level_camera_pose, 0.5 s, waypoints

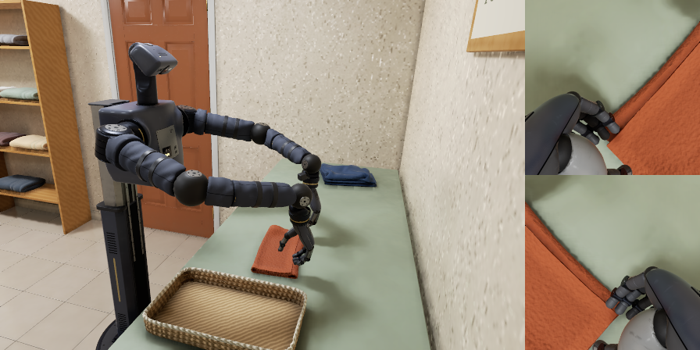R 96 608 1002, -55 82 14, 83 55 4, 40, tips 15 19 124, 21 74 125, 4 75 125, -13 75 122, -27 77 109. L 151 608 1241, -55 82 14, -71 -55 43, 40, tips 15 -19 124, 21 -74 125, 4 -74 126, -12 -74 122, -27 -76 110. Base. Camera 691, 1 33 95, 100 -2 0
R524652500445582514583555504040t500500500i500500500m500500500r500500500l500500500 L538652560445582514429445543040t500500500i500500500m500500500r500500500l500500500 B500500500

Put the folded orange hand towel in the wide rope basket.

R525648500445582514583555504041m500501500r500499500 L539648560445582514429445543040m500499499
